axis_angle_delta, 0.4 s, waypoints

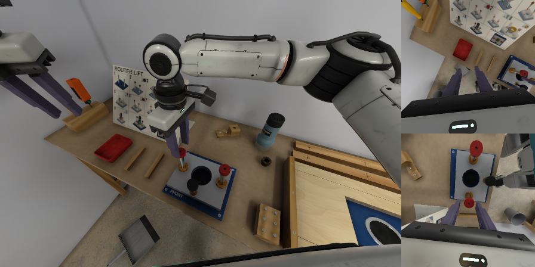R 413 29 174, 0 0 -100, -85 53 0, 48. L 462 311 300, 20 2 -98, 9 -100 0, 40. Base. Head -6 47. Camera 149 -8 513, 68 -7 -73, -10 -99 0

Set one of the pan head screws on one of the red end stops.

right position: 3.1 -3.4 1.3; rotation: 0.00 0.00 -1.00 23.0
left position: 0.0 0.0 0.0; rotation: 0.02 0.97 0.25 0.3
base: -0.1 0.0 0.0
